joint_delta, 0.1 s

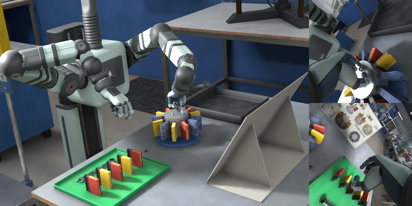R joints 160 60 49 132 71 -3 -22, 428 -274 181, 2 1 -100, 100 -3 2, 13, tips 14 21 90, 14 58 91, 5 36 62, -8 34 55. L joints 122 -19 20 56 -34 -104 -145, 460 3 103, -1 1 -100, 88 -48 -1, 13, tips 15 -22 90, 14 -57 92, 6 -37 62, -8 -34 55. Torso joints 597. Base. Camera 1416 -1276 784, -60 71 -37, 79 61 -9

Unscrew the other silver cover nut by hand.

R500500500500500500500501t500500500i500500501m500500500r500500500 L505498498505516504483501t500500500i500500500m500500500r500500500 B500500500
